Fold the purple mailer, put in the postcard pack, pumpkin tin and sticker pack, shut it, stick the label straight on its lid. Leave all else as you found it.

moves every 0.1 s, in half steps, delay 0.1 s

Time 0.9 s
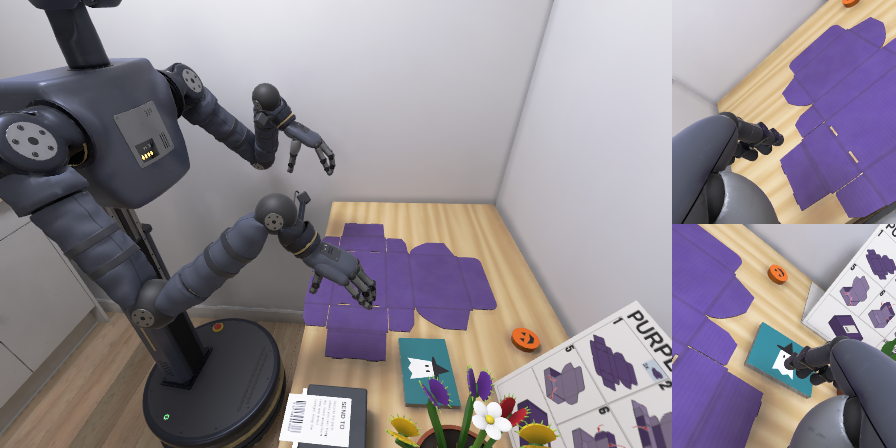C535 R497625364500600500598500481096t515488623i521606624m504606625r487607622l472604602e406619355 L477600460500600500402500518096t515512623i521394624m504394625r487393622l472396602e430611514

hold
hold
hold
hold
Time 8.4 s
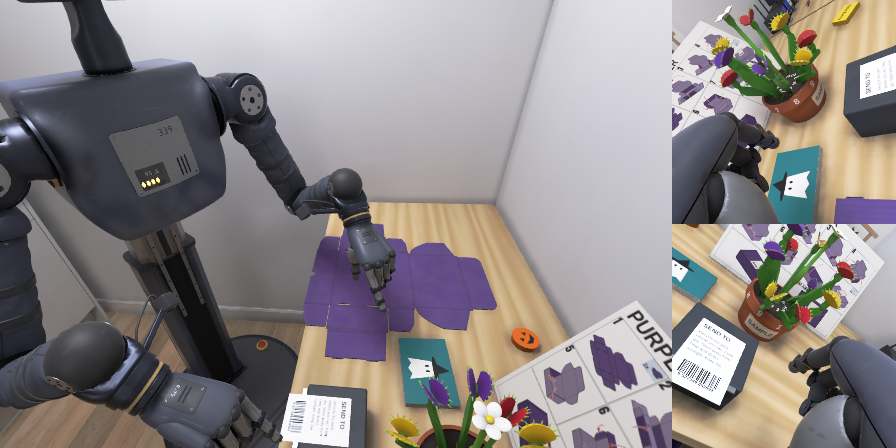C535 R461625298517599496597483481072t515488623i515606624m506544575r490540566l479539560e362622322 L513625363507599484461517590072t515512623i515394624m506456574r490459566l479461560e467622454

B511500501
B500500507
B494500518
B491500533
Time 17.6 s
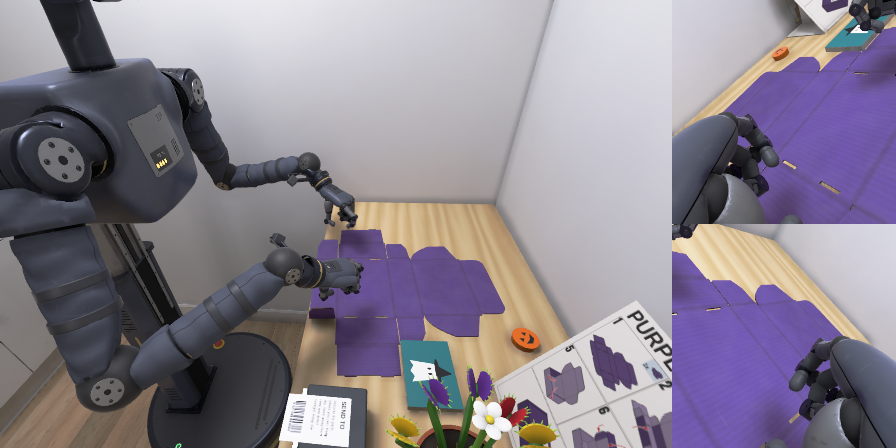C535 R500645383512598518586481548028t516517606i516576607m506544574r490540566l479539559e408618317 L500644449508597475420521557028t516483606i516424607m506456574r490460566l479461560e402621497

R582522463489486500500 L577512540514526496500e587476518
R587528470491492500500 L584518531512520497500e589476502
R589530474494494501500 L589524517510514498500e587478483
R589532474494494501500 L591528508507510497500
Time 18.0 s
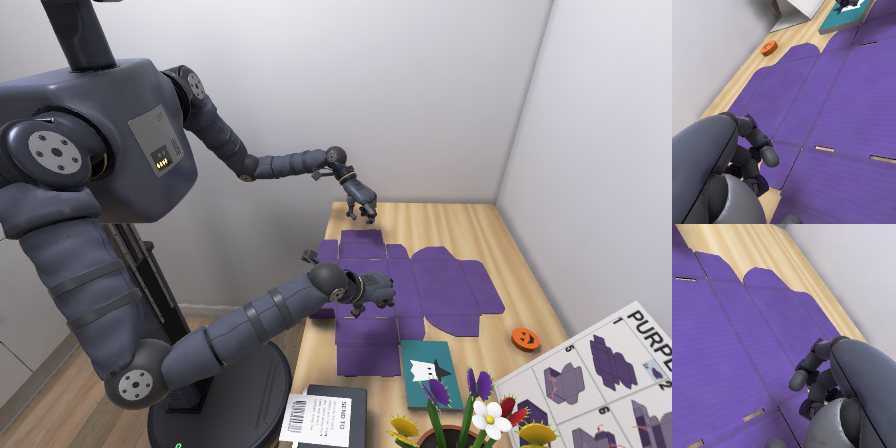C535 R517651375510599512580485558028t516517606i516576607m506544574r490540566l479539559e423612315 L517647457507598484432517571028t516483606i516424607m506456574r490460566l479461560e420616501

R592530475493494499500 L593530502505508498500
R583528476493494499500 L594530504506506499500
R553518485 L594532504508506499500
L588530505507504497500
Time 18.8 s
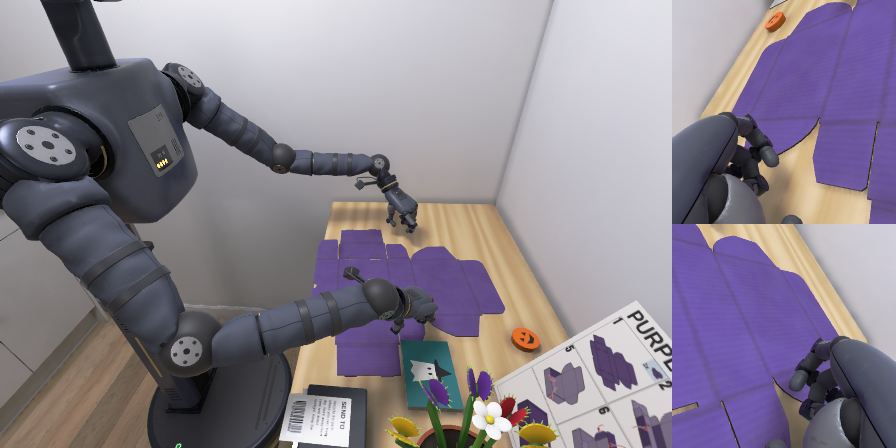C535 R536657370510599507578488562028t516517606i516576607m506544574r490540566l479539559e440605323 L546657458507599491438512578028t516483606i516424607m506456574r490460566l479461560e452603487

hold
hold
R480460500501486497500 L480460500498510496500
R459422501499472494500 L461422500499520492500
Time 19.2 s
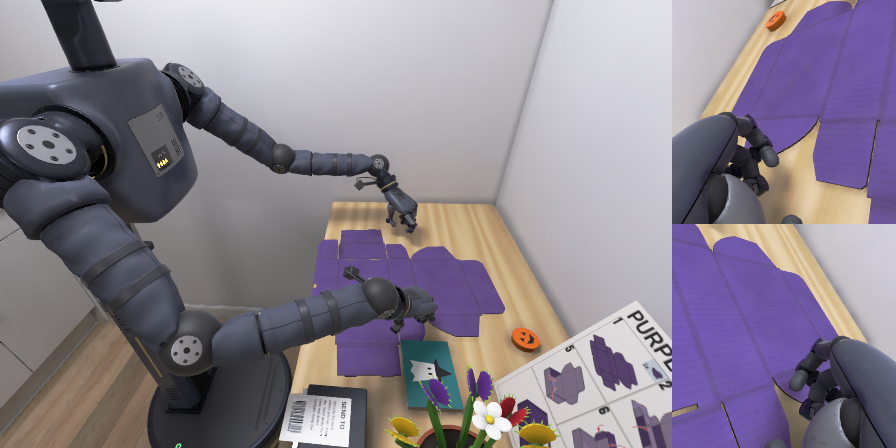C535 R536657370510599508577488562028t516517606i516576607m506544574r490540566l479539559e440605323 L546657458508599491439512578028t516483606i516424607m506456574r490460566l479461560e452603487

R438416504498466490500 L441418496500524491500
R422434511500466489500 L425436485499524492500
R411454516500466491500 L414458475499524494500
R401468518499464492500 L407472467499524494500
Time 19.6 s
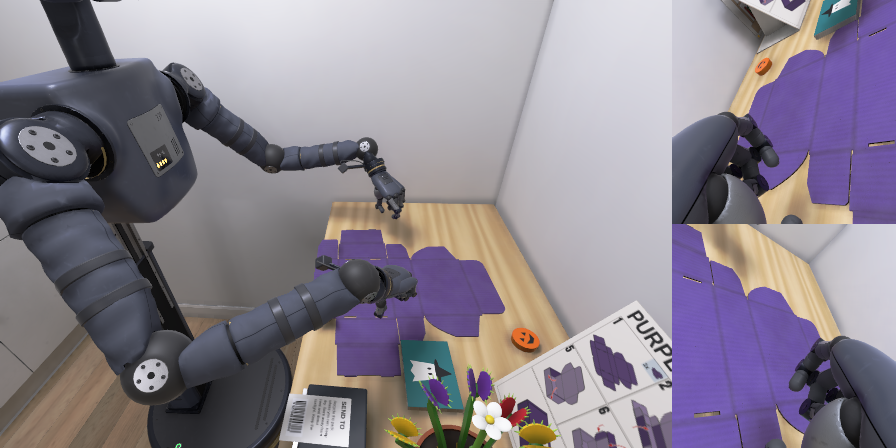C535 R523640372515598510559483579028t516517606i516576607m506544574r490540566l479539559e434603312 L533641456513598489454516587028t516483606i516424607m506456574r490460566l479461560e443607496

R395476520499464492500 L400480463499522494500
R393476519500466491500 L397480465499522494500
R393476519500466491500 L398480467499522492500
R397480520499466492500 L399480466497522493500
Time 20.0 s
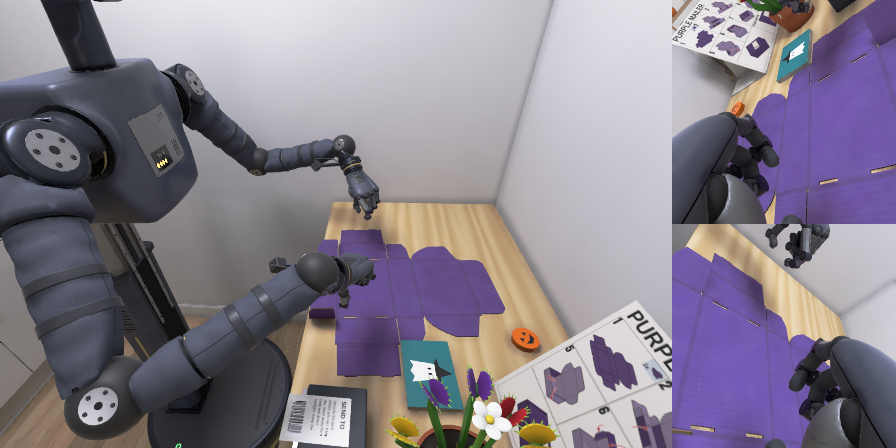C535 R501635376520597513536480591028t516517606i516576607m506544574r490540566l479539559e423603302 L512636449516598487469518593028t516483606i516424607m506456574r490460566l479461560e429611502

R413500517499472494500 L401482465498522495500e442512517
R434518514500478496500 L406486465500520496500e445510514
R462518508 L419504470500518496500e448508510
R487508501500496500500 L437520478498514496500
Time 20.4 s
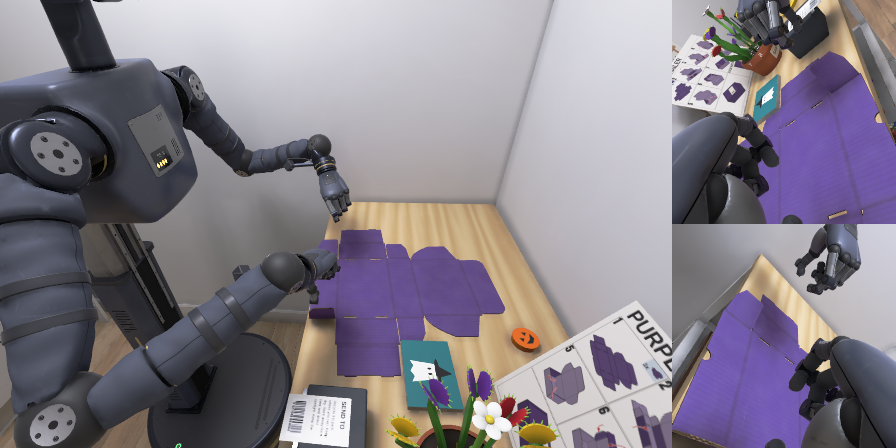C535 R484635379522596516517480596028t516517606i516576607m506544574r490540566l479539559e414601296 L492633441519597484485520597028t516483606i516424607m506456574r490460566l479461560e416614507

L466520489499508498500
L489508496
R501500502
hold
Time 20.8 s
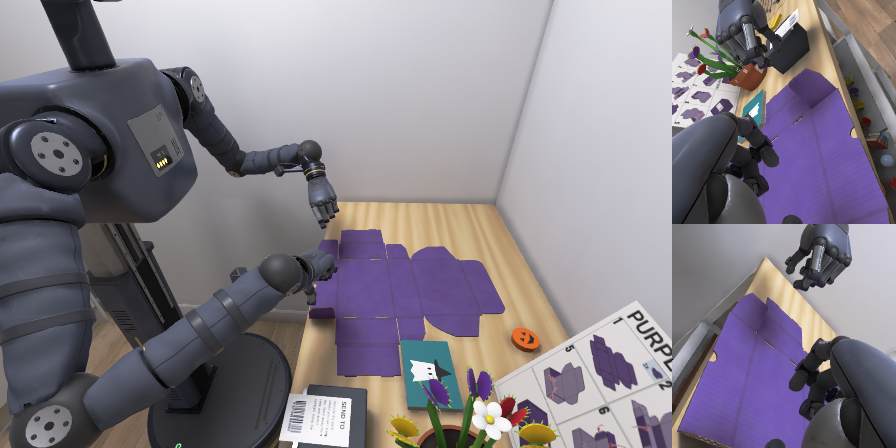C535 R484636379521596516517480596028t516517606i516576607m506544574r490540566l479539559e413601295 L486636439520596482490520597028t516483606i516424607m506456574r490460566l479461560e410614507

R501500502501502502500t500499500i500501500 L501502502498498501500
R513502505504512509500 L508510512500486504500
R525506511507522516500t500498500i500502500 L512520523500472509500
R533508514509528520500 L515524528500466511500
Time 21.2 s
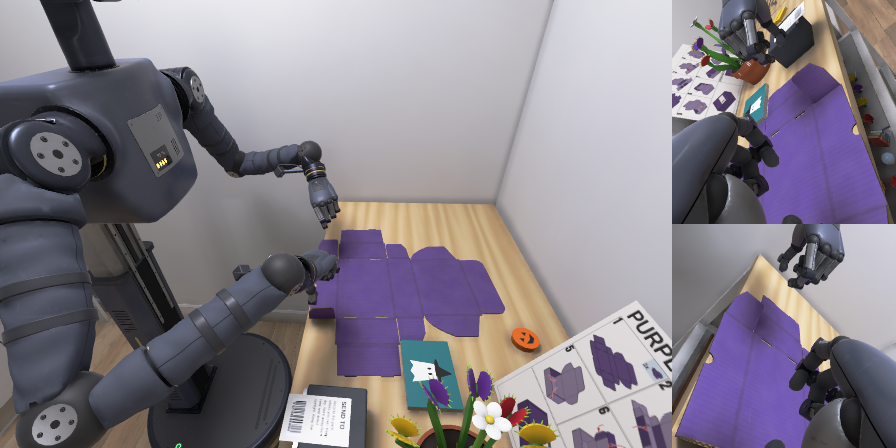C535 R485636380518597517523479595029t516517607i516577607m506544574r490540566l479539559e414602296 L487637441519597483483520596028t516483606i516424607m506456574r490460566l479461560e409615507

R533506516509530520500t499498502i499502502 L515524528500464511500
R531504515511530519500 L515524528500464511500
R530506513512530521500t499497503i499502503 L515524528500466511500
R530508513510530522500 L517524528500466511500
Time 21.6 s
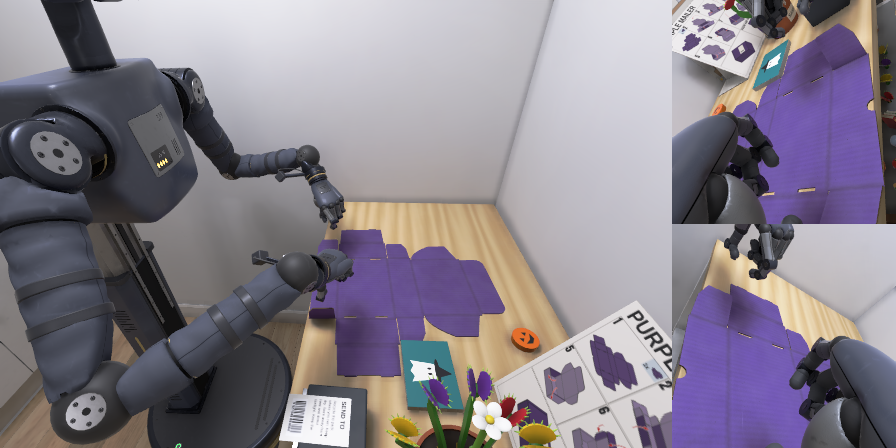C535 R492638383507597522546477586032t515515608i515579609m506544574r490540566l479539559e417605302 L490643447515598487457518588028t516483606i516424607m506456574r490460566l479461560e405616506

R531508515509530520500t500498503i500502503 L516526526500466511500
R530508513509530520500 L513534525499468507500e479514477
R530506513509530520500t500498503i500502503 L510544522495474504500e473514475
R530506513509530520500 L506562513490484498500
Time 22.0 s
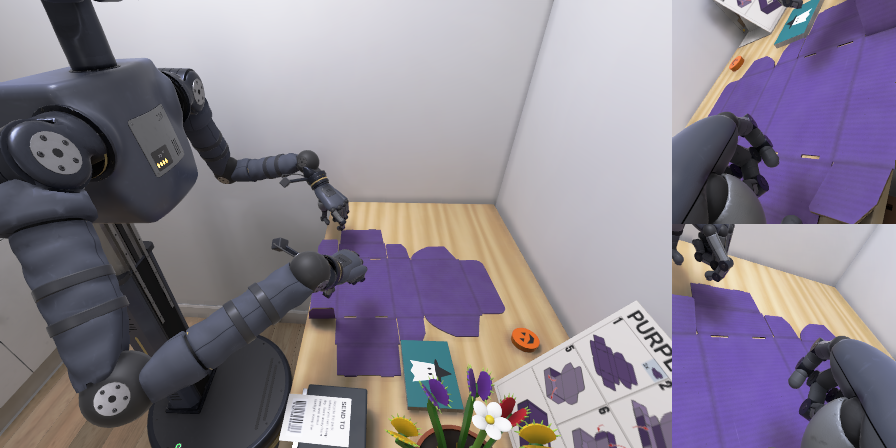C535 R498640387497596528567481572036t515512612i515582613m506544574r490540566l479539559e420609308 L493649452511599489436515575028t516483606i516424607m506456574r490460566l479461560e401618503

R532506512509530520500t500498502i500502503 L502574504487494490500
R532508512509530520500t500499502i500501502 L498568490491498489500
R530508513509530520500t500499502i500501503 L498546477494500492500
R528510514509530520500t500499502i500501502 L499524468
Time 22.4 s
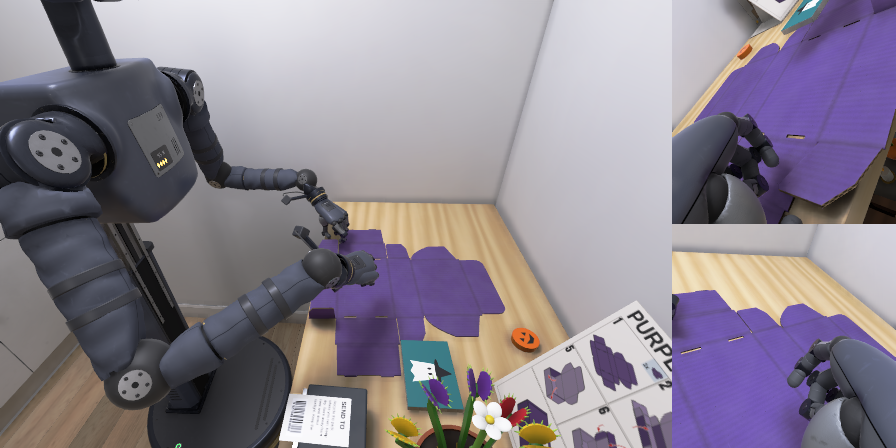C535 R504641390490593536584489554039t515510615i515584616m506544574r490540566l479539559e423611315 L493663452516597483433524571028t516483606i516424607m506456574r490460566l479461560e395620499

R528514514508528518500t500499502i500501502 L499510468500500500500
R522532519507522515500t500499502 L500504480
R516554526504514509500
R508576532502508505500 L500500500
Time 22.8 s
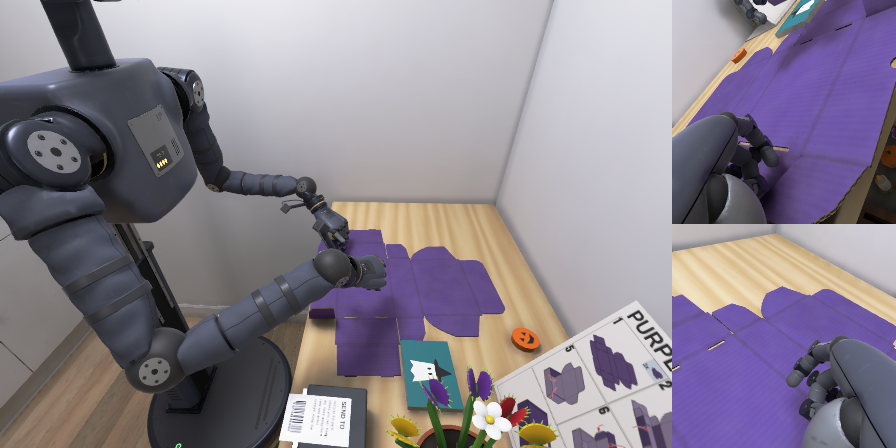C535 R509646394485589544593497537041t515508617i515585618m506544574r490540566l479539559e426614322 L493665447517597482434524571028t516483606i516424607m506456574r490460566l479461560e395622495

R501586532
R498572521
R499550507
R502536499
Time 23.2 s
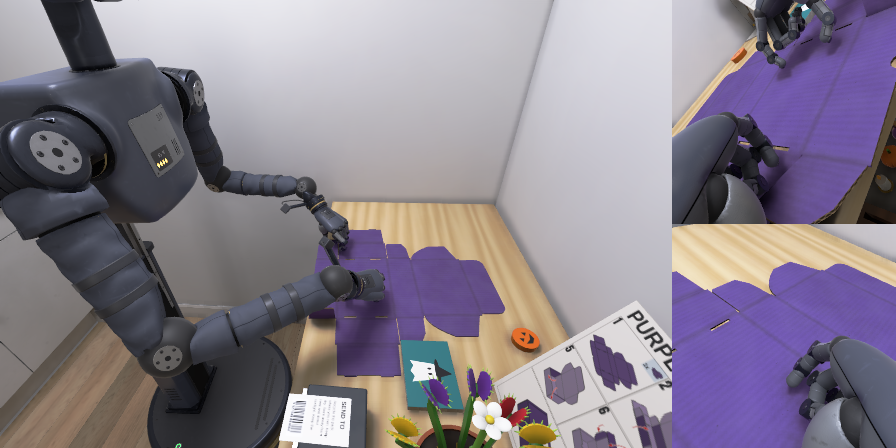C535 R510662399485588545594499535041t515508618i515585618m506544574r490540566l479539559e425617329 L493665447517597482434524571028t516483606i516424607m506456574r490460566l479461560e395622495

R500532500 L499498498503500501500
R498522501 L500496496510500509500
Rt497501500 L503492492516500517500
Rt496501501 L505480487513500514500
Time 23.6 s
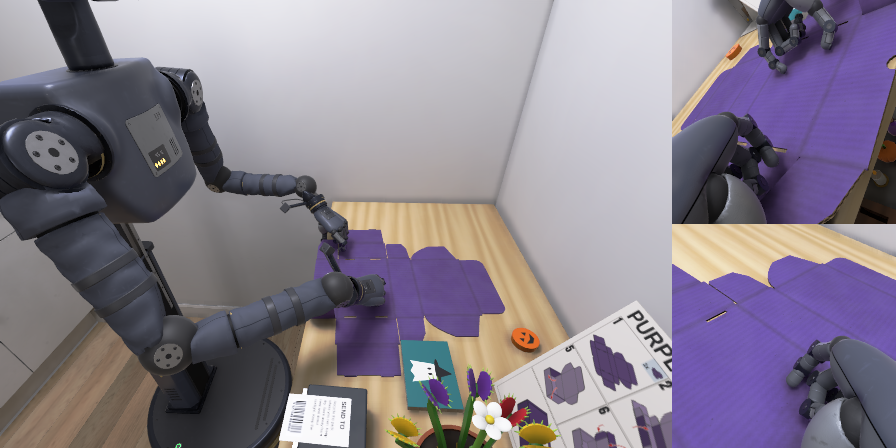C535 R510664399485588545594498535042t518508617i515586618m506544574r490540566l479539559e425617331 L492665446513598487433518572028t516483606i516424607m506456574r490460566l479461560e396622494

L504468481
Rt495502501 L502464475496496500500
Rt494502500 L503466472488490497500
L503472468481484496500e475514463
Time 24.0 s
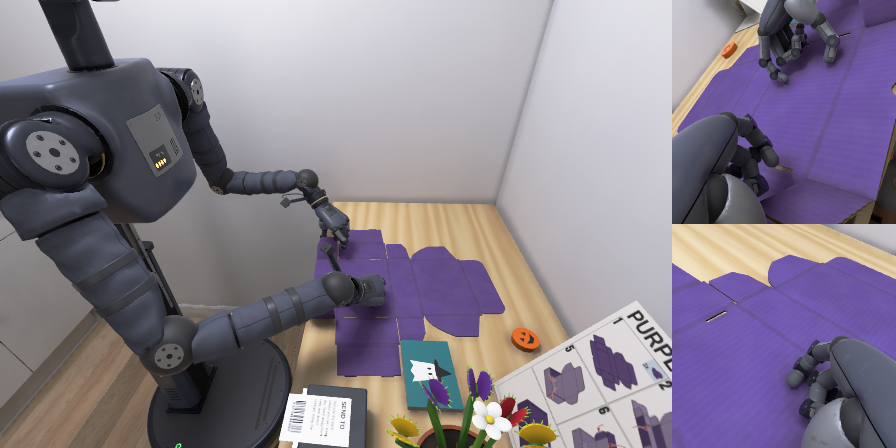C535 R510664399484588545594499535042t518508617i515586618m506544574r490540566l479539559e426617330 L492658442510599488431515571028t516483606i516424607m506456574r490460566l479461560e400623492

Rt493502500 L505478467476478495500
L504488465476476495500
Rt493502500 L504494465477474497500t501500500e467506466
L503508463477474503500e477504473
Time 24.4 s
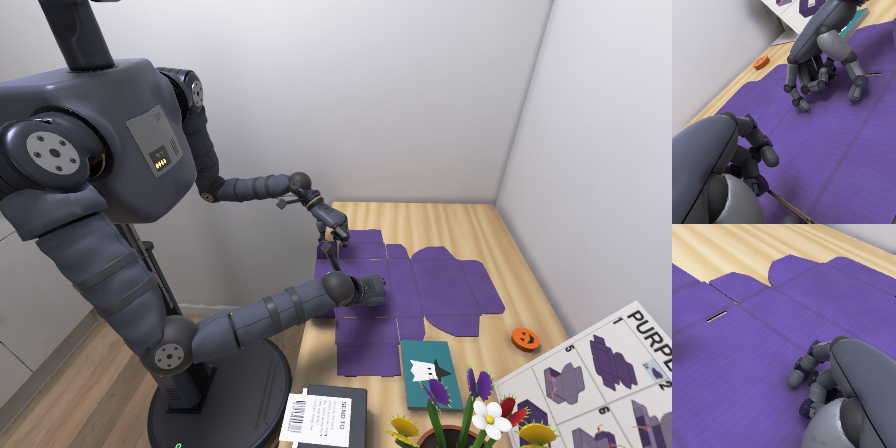C535 R510664399484588545594499535042t517508617i515586618m506544574r490540566l479539559e426617331 L493654434516595474422528555028t516483607i516424607m506456574r490460566l479461560e394625484

Rt493502500 L506520464480474509500e485504472
Rt492502500 L506532469482474513500e490504472
L505536472482476513500e493502479
L503542477489484509500e500500496
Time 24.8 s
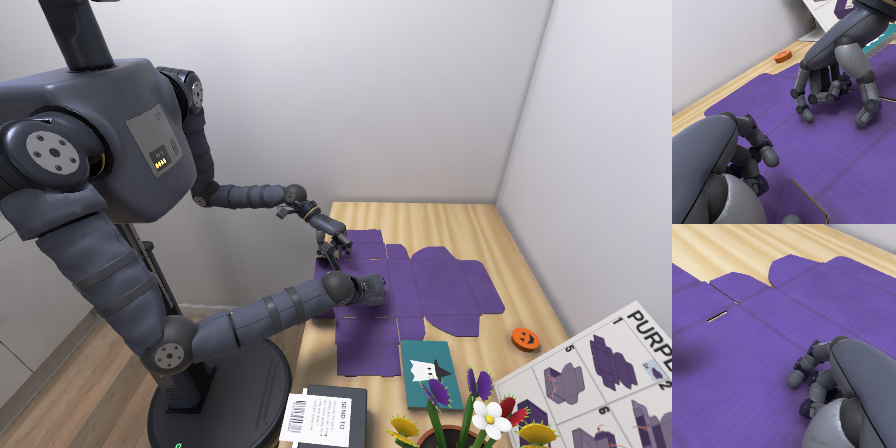C535 R510664399484588545594499535042t517508617i515586618m506544574r490540566l479539559e426617331 L493658426516592463411529535028t516483607i516424607m506456574r490460566l479461560e390626478

Rt492502500 L503542481494492505500e505500506
R498522501 L505528491e506500508
Rt491502500 L504504500500500500500e505500511
L504466509504506498500e510496528
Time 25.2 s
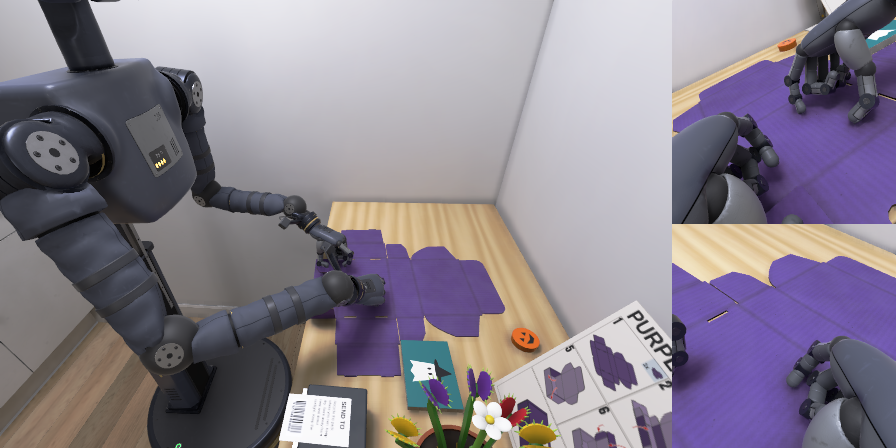C535 R510664399484588545594499535042t516508617i515586618m506544574r490540566l479539559e426617331 L493664423515590460408528528028t517482606i516424607m506456574r490460566l479461560e390626478

Ri500499500 L504430520507512497500
L507416534514514498500
L510426546520514500500
Rt490502500 L526448554522518501500
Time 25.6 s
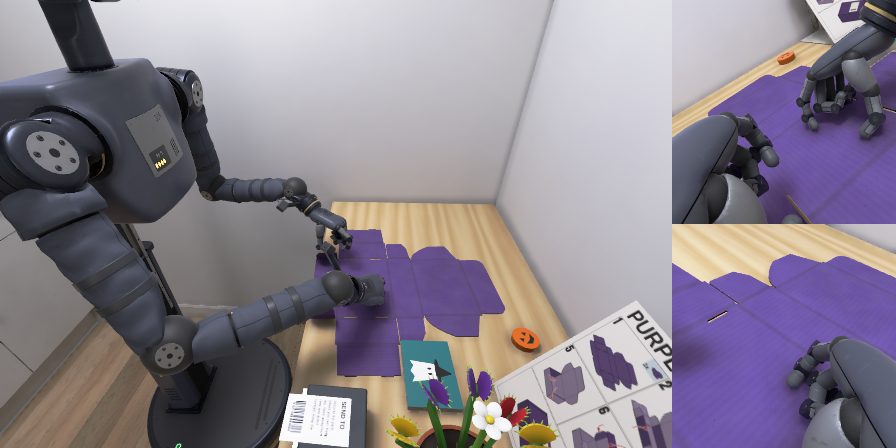C535 R510664399484588545594499535042t516508617i515585618m506544574r490540566l479539559e426617331 L494650429514593466411527537028t517483606i516424607m506456574r490460566l479461560e394625485

L541472558522522501500
L559492559520526500500
L568506555516528497500
L579514546514526498500
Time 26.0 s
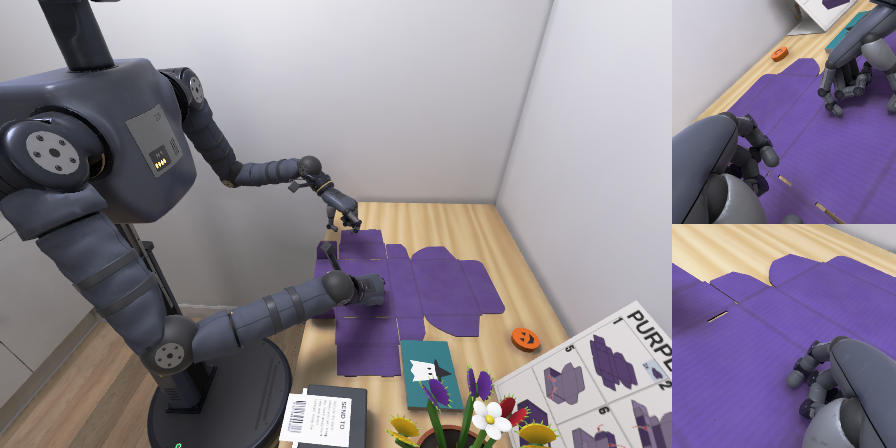C535 R510664399484588545594500535042t516508617i515585618m506544574r490540566l479539559e426617331 L502644441510597479419520555028t517483606i516424607m506456574r490460566l479461560e407620498

L586520536513520499500
L592524525508514499500e578482483
Rt490502500i500501500 L594530515506508499500
L594534510506506499500
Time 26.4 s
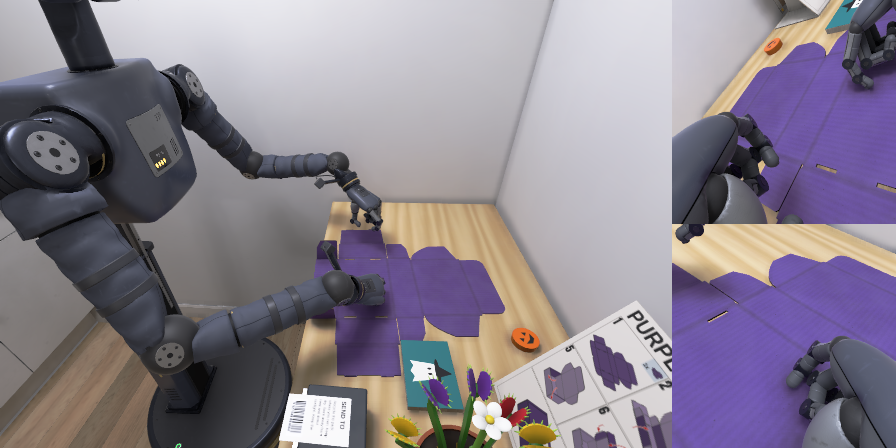C535 R510664399484588545594500535042t516508617i515585618m506544574r490540566l479539559e426617331 L520649449508599485428516567028t517483606i516424607m506456574r490460566l479461560e425614501

Rt489503501 L597534511508506499500
L597534511508506499500
L592532509506506499500
Rt489503500 L557522505
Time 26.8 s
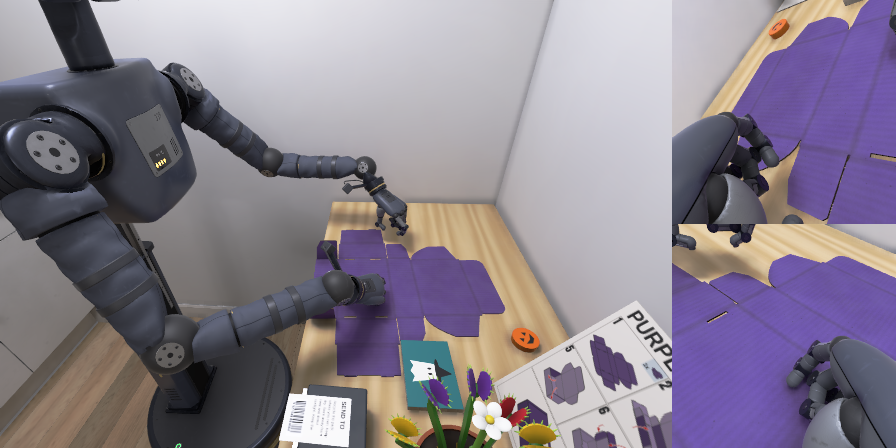C535 R510664399484588545594500535043t516507617i515586618m506544574r490540566l479539559e426617331 L540655451508599490431513572028t517483606i516424607m506456574r490460566l479461560e442609493

L523510503
hold
Rt488504500
hold
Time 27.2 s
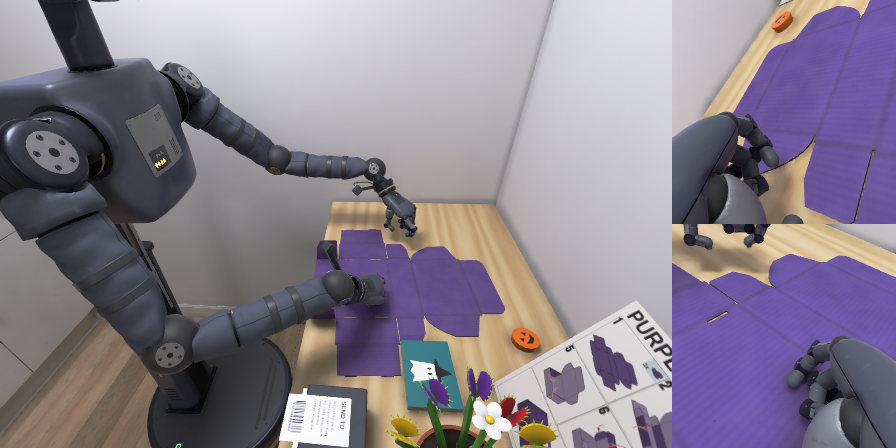C535 R510664399484588545594500535042t515508618i515586618m506544574r490540566l479539559e426617331 L544657452508599491432513572028t517483606i516424607m506456574r490460566l479461560e449605489

hold
hold
L506506499
hold
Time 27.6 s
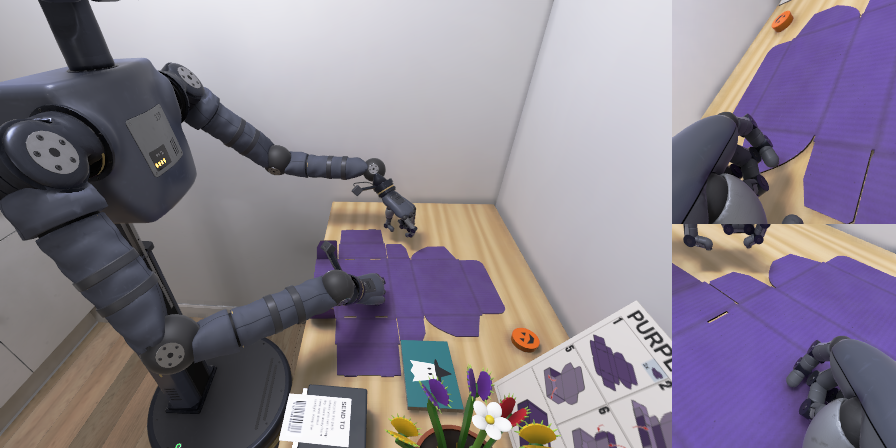C535 R510664399484588545594500535042t515508618i515586618m506544574r490540566l479539559e426617331 L544657452509599491432512572028t517483606i516424607m506456574r490460566l479461560e449605489

hold
Rt489504499
L504504500
L504510500
L505534496
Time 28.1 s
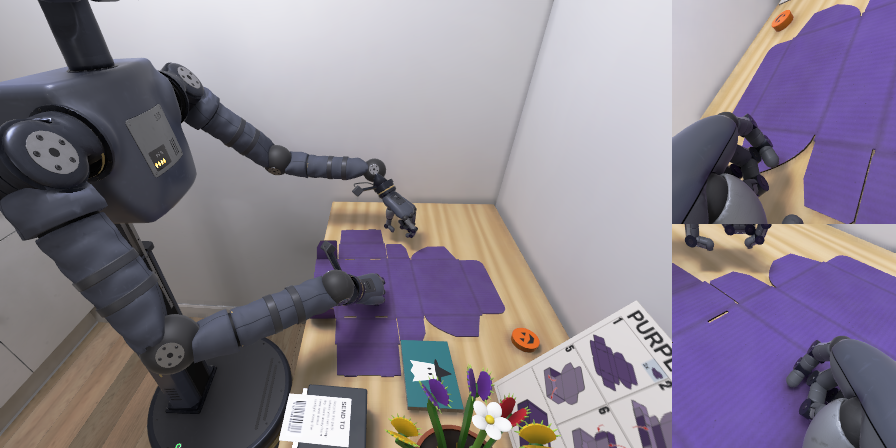C535 R510664399484588545594500535041t515508617i515586618m506544574r490540566l479539559e426617331 L545657452508599491432512572028t517483606i516424607m506456574r490460566l479461560e450605488

L506560493
L504560494
L504540494
Rt489503500 L503520488
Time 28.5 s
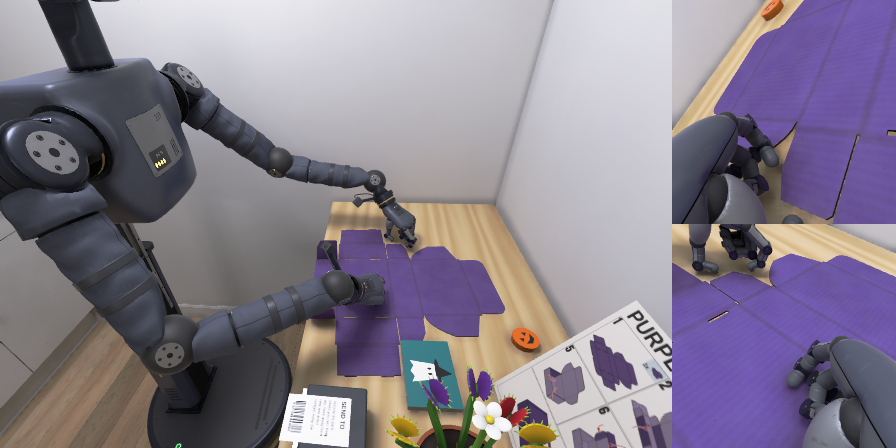C535 R510664399484588545594500535042t515508617i515586618m506544574r490540566l479539559e426617331 L545667451508599491432512572028t517483606i516424607m506456574r490460566l479461560e451605484

L502510479
L502500479
L502488486t501500500
L503474488
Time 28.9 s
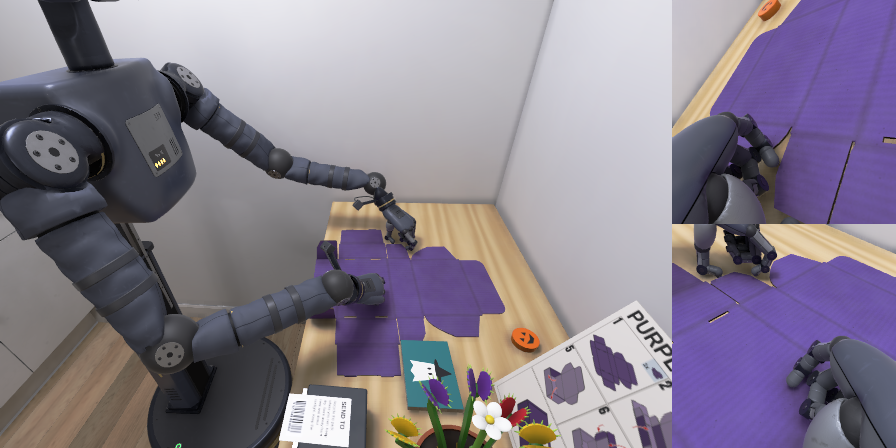C535 R510664399484588545594500535042t515508617i515586618m506544574r490540566l479539559e426617331 L545667449509599491432512572029t514483607i516424607m506456574r490460566l479461560e451606483

L501466488
L501462482t504499499
Rt490503500 L501460473
L502462464498498501500t504499499
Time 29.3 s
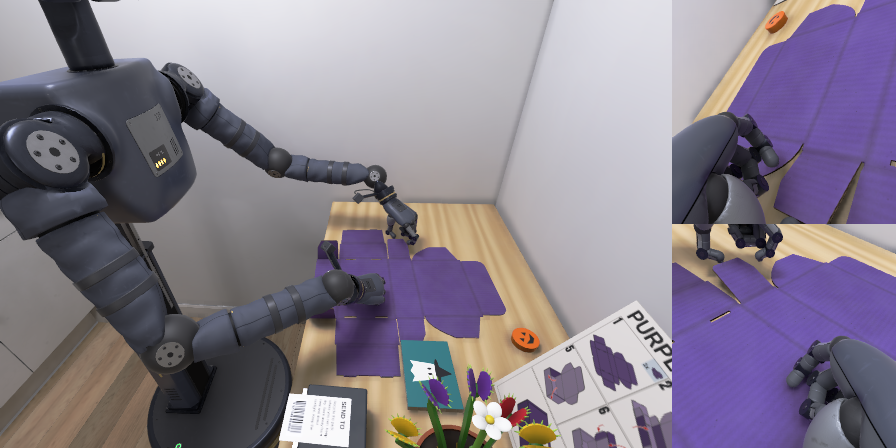C535 R510664399484588545594500535042t515508617i515586618m506544574r490540566l479539559e426617331 L545659446509599491432512572028t514483607i516424607m506456574r490460566l479461560e450606485

L501468458493494499500
L501480453483486497500t504499500
L503494453476480495500
L503512457474478496500t502500500
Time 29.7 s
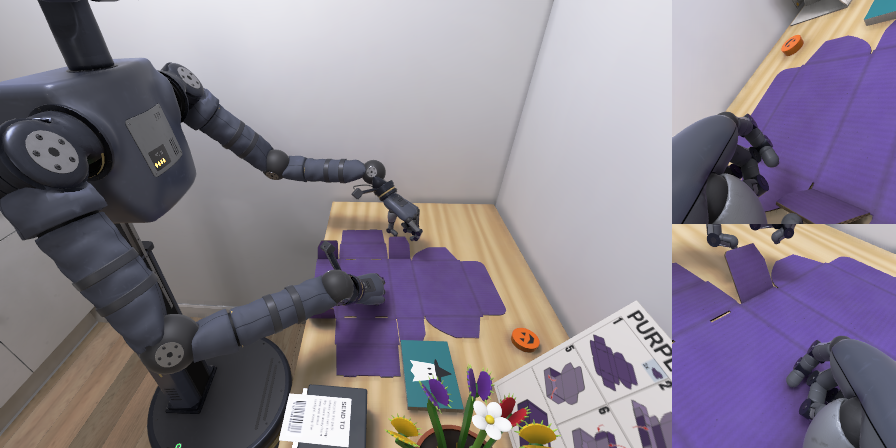C535 R510664399484588545594500535041t514509617i515586618m506544574r490540566l479539559e426617331 L545651438512598484428520566027t517482606i516424607m506456574r490460566l479461560e449607484

L503530457475476498500
L505544456477474502500t498502501
Rt491501501 L506540456476470506500t498502501e482520469
L505530463477470512500t498501500e491510480
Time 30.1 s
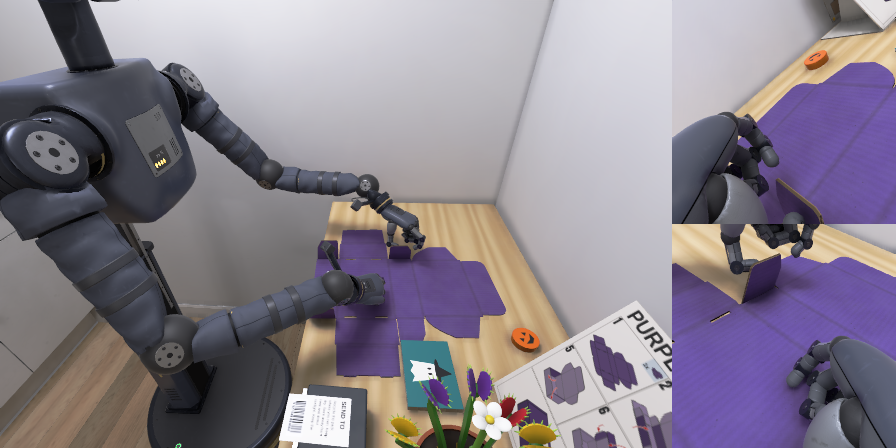C535 R510664399484588545594500535042t515508617i515586618m506544574r490540566l479539559e426617331 L546655429516594470418530548027t518482606i516424607m506456574r490460566l479461560e444612478

L503534468480474513500e497506484
L504542474487482510500e502500486
L504546479494490505500t499501500e506498484
L504532489
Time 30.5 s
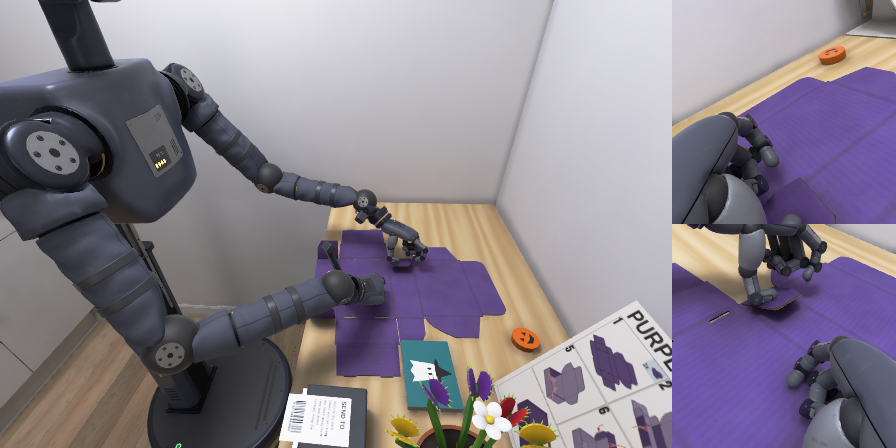C535 R510664399484588545594500535042t515508617i515586618m506544574r490540566l479539559e426617331 L546662422515591461409528530028t516482606i516424607m506456574r490460566l479461560e443614475

L503506497
L501470508504506498500
L503430523507510497500
L503412540514512498500
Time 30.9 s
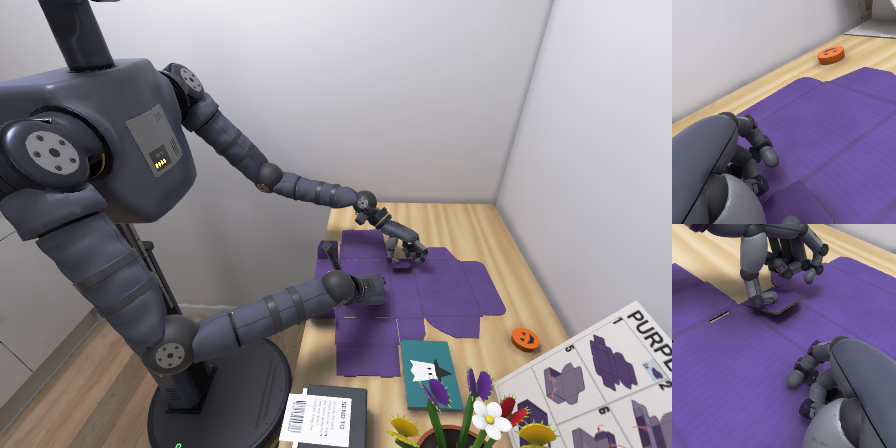C535 R510664399484588545594500535042t515508617i515586618m506544574r490540566l479539559e426617331 L546659422515591462409528532028t516483607i516424607m506456574r490460566l479461560e443613475

L497424552519508503500t501500500
L485448564519498509500
L472472569516486512500
L458488573513476514500
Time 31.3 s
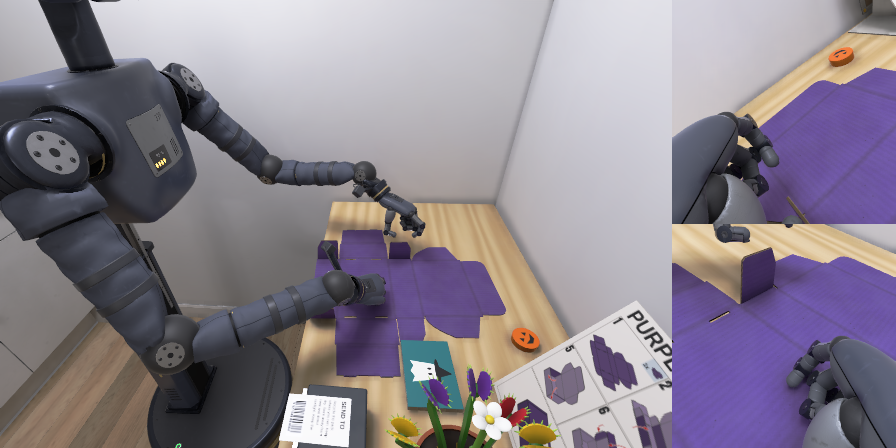C535 R510664399484588545594500535042t515508617i515586618m506544574r490540566l479539559e426617331 L543645435511596473409521536028t516483607i516424607m506456574r490460566l479461560e443611485

Rt490503500 L451496572509470516500
L447500572507466516500
L446502570506466517500
L448504569506466517500
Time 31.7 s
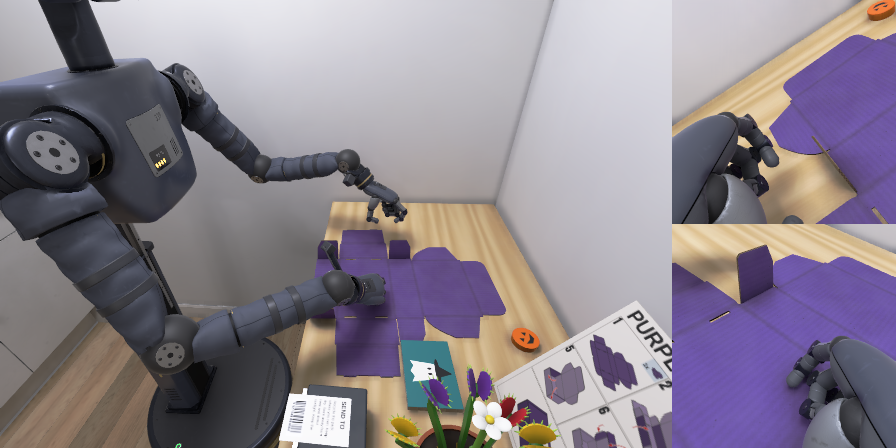C535 R510664399484588545594500535042t515508617i515586618m506544574r490540566l479539559e426617331 L531643450506598481402509516028t516483607i516424607m506456574r490460566l479461560e434614493

L449506567507466516500
L448512556507464515500
L448522545504464514500
L447530534502464514500
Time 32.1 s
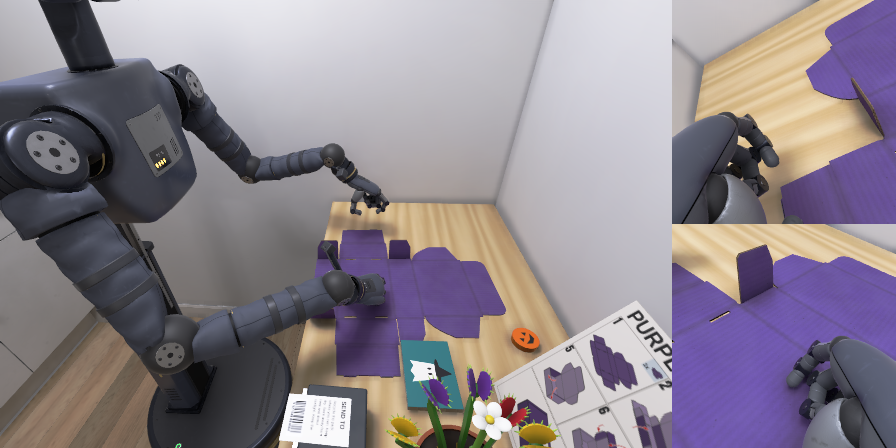C535 R510664399484588545594500535042t515508617i515586618m506544574r490540566l479539559e426617331 L519644464500599486401499490028t516483607i516424607m506456574r490460566l479461560e424616498

L449534527501464513500
L450536525501464513500
L449536523501464513500
L450534525500464511500
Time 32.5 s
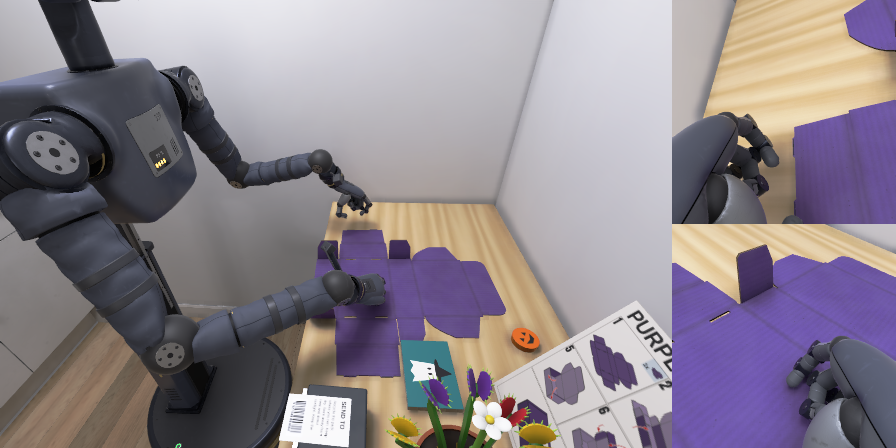C535 R510664399484588545594500535042t515508617i515586618m506544574r490540566l479539559e426617331 L507651470495599486407490464028t516483607i516424607m506456574r490460566l479461560e414620496

L453532523500466511500
L472522515501480508500
hold
Rt490502500
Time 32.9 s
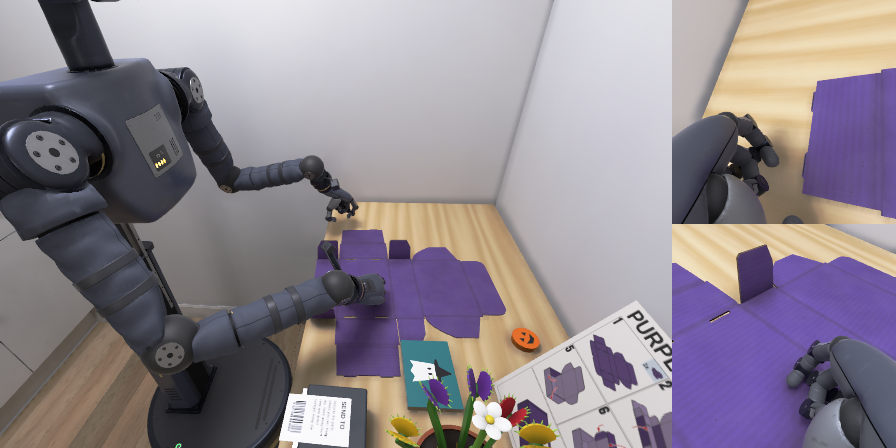C535 R510664399484588545594500535042t515508617i515586618m506544574r490540566l479539559e426617331 L498656473493599485417486447028t516483607i516424607m506456574r490460566l479461560e406622493

L504502500500500500500
hold
L504508500
L507536497
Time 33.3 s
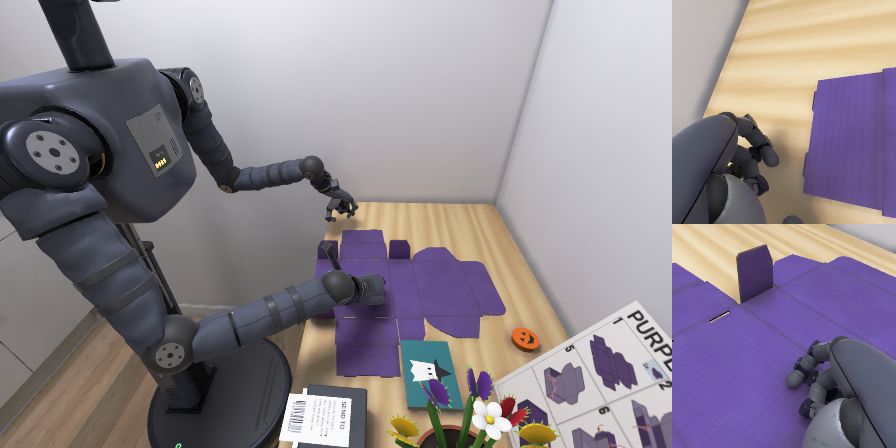C535 R510664399484588545594500535042t515508617i515586618m506544574r490540566l479539559e426617331 L498656473493599485417486447028t516483607i516424607m506456574r490460566l479461560e406622493

L511562495501502502500
L507562497
Rt489502499 L505544498
L503524492
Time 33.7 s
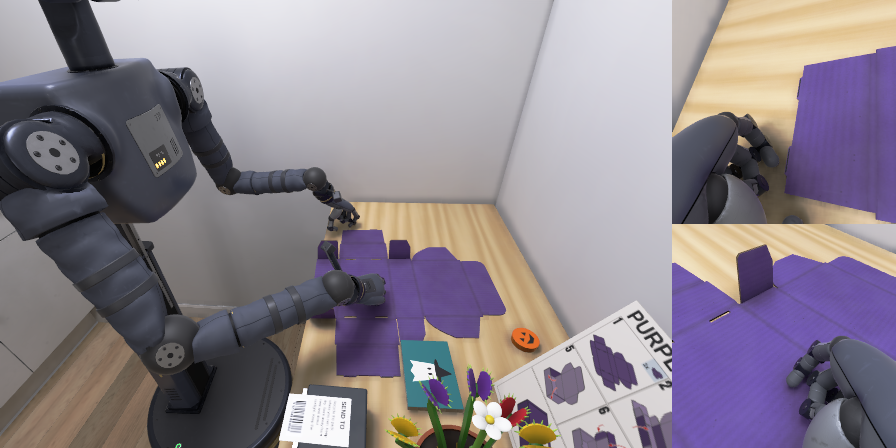C535 R510664399484588545594500535042t515508617i515586618m506544574r490540566l479539559e426617331 L499666473492599485416485448028t516483607i516424607m506456574r490460566l479461560e406623491

L503506488
Rt490502500 L502492490498500501500
L503480492
L504468489i500502500
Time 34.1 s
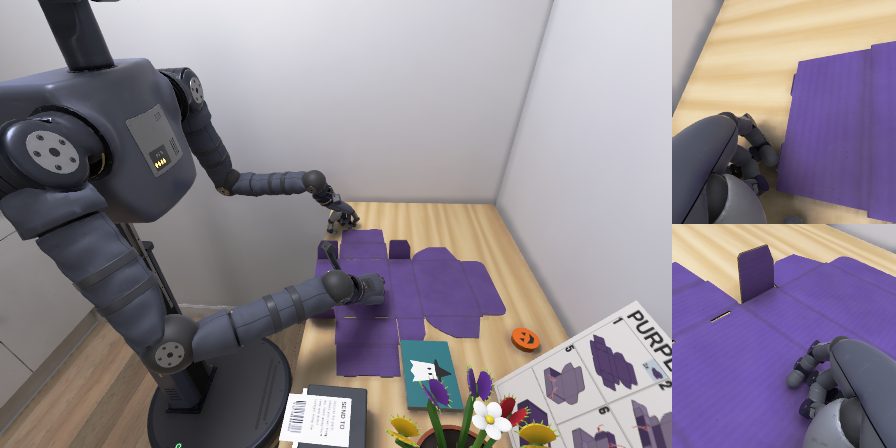C535 R510664399484588545594500535042t514508617i515586618m506544574r490540566l479539559e426617331 L499666472492599485416485447029t516483607i516422608m506456574r490460566l479461560e405623490

L503458483
L503452472498502501500i501503500
L503452462496504502500i501504499
Rt491501501 L501458453494508501500i501505499
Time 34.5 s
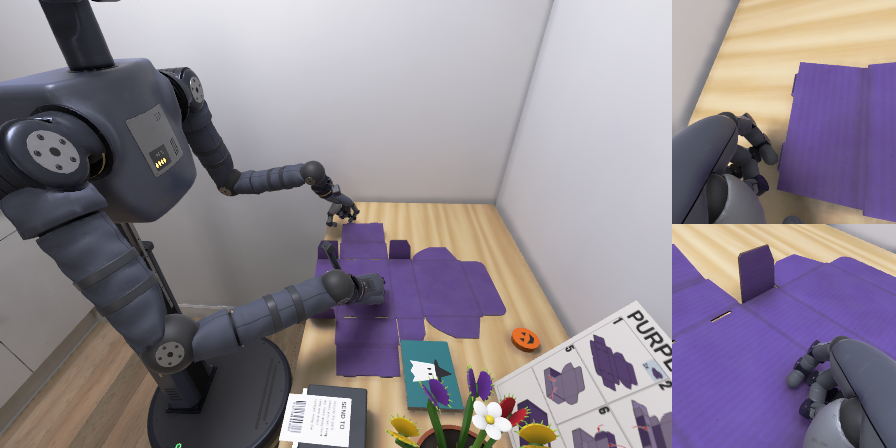C535 R510664399484588544594500535041t514508617i515586618m506544574r490540566l479539559e426617331 L499657469493599485417485447030t516483607i516421608m506456574r490460566l479461560e407623490

L501470447491514500500i501506499e510500498
L499492448490526498500
L496514451490536498500
Rt491502501 L494524457489540496500
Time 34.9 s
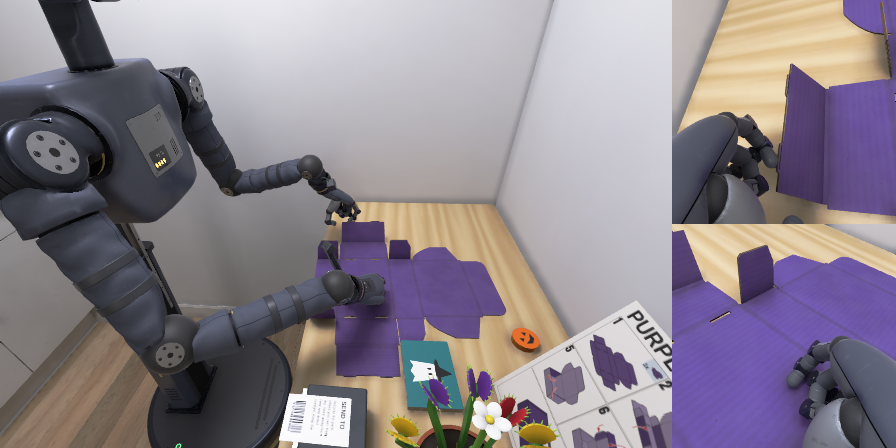C535 R510664399484588545594500535042t515508617i515586618m506544574r490540566l479539559e426617331 L498652459492598480410485459027t516483607i516425607m506456574r490460566l479461560e409623489

L498520466489540494500m500500501
L500520470490540493500
L500522470492538492500i500500501
L499530463495530494500
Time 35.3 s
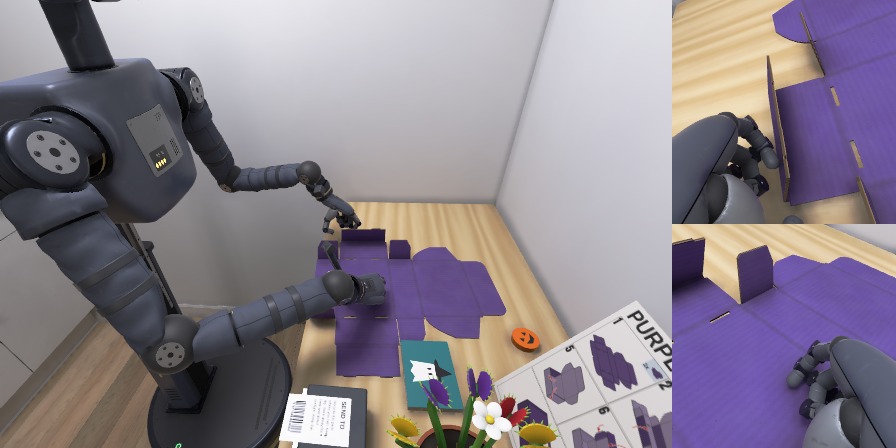C535 R510664399484588545594500535042t515508617i515586618m506544574r490540566l479539559e426617331 L497656452490597476402487487027t516483607i516426607m506456574r490460566l479461560e406622494

L500530465496520495500i500499501
L501502497498498501500
L504470538501476506500
Rt491502500 L503472560502464510500i500499500
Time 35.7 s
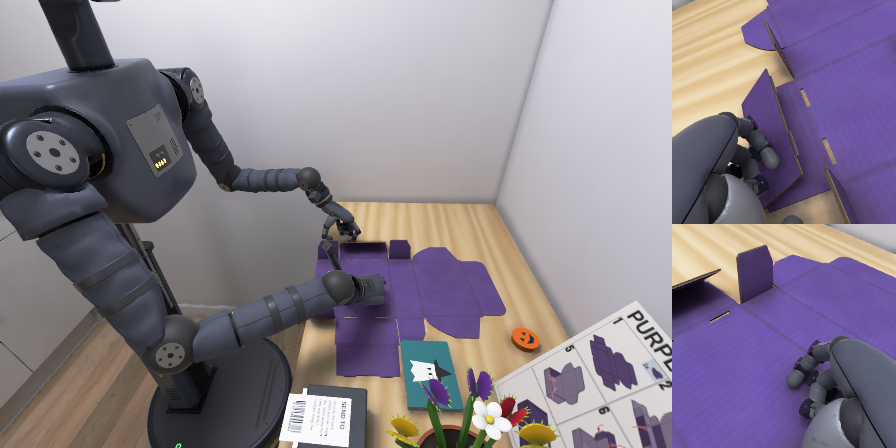C535 R510664399484588545594500535042t515508618i515586618m506544574r490540566l479539559e426617331 L497658449491596475401489494028t516483607i516425608m506456575r490460566l479461560e406622495

L498492560500462511500
L498510545500462511500i500499500
L497518528500464511500
L497524512500464511500
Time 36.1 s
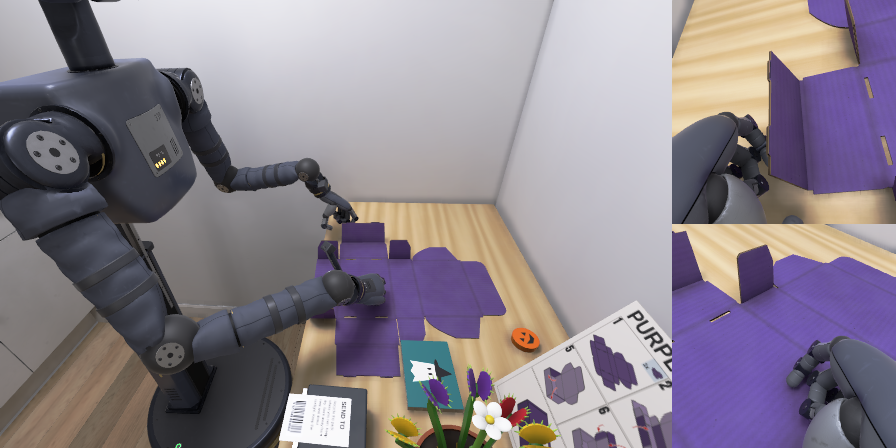C535 R510664399484588545594500535042t515508617i515586618m506544574r490540566l479539559e426617331 L496656460491596472407482468028t516483607i516424608m506456575r490460566l479461560e404622494

L497528503501466508500
L500536491502478505500
L503542481
L503538483
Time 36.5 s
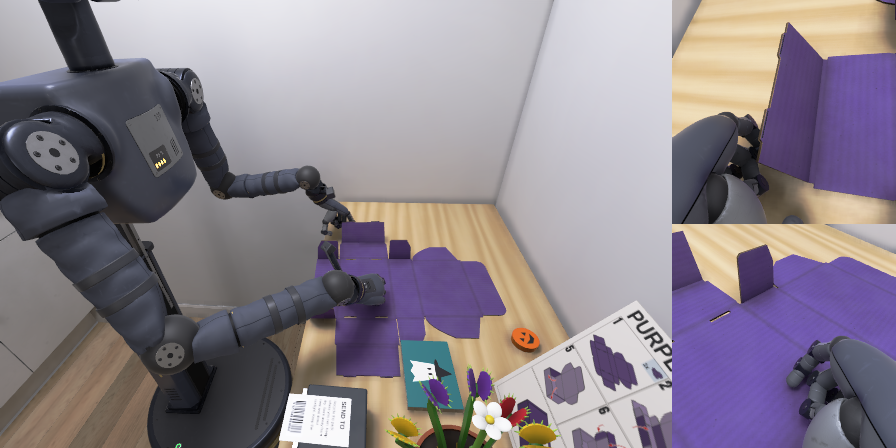C535 R510664399484588545594500535042t515508617i515586618m506544574r490540566l479539559e426617331 L495662460492595471416478450028t516483607i516424608m506456575r490460566l479461560e402624487

Rt490502500 L502530486
L502516486
L502508479
L500508476i500500499
